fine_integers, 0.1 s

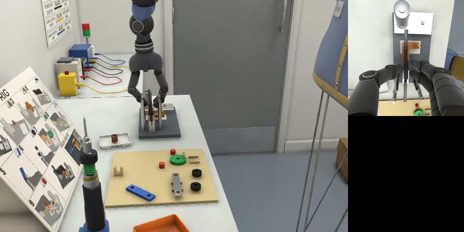R 705 -182 102, -6 -8 -100, -100 -3 6, 19, tips 0 -22 177, 15 20 178, -15 21 178. Camera 622 989 520, 0 -93 -38, -100 0 -1
70454,-18194,10189,21848,-21199,169,1929,0,-2153,17657,1517,1991,17848,-1517,2061,17777

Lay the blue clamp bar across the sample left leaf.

70458,-18184,10199,21845,-21201,173,2349,0,-2508,17757,1517,2340,17851,-1517,2327,17872
